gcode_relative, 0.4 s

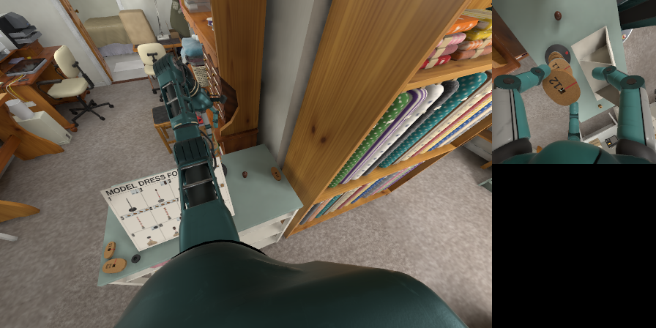R 631 -96 1103, -22 0 -98, -50 86 11, 79, tips 0 -50 152, 36 21 152, -44 26 152. Base. Head -24 52. Camera 98 -31 1543, 56 -25 -79, -41 -91 0

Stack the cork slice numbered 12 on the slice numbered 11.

G91 G1 X0.2 Y0.5 Z-24.7 A0.0 B0.0 C0.0 S63.7
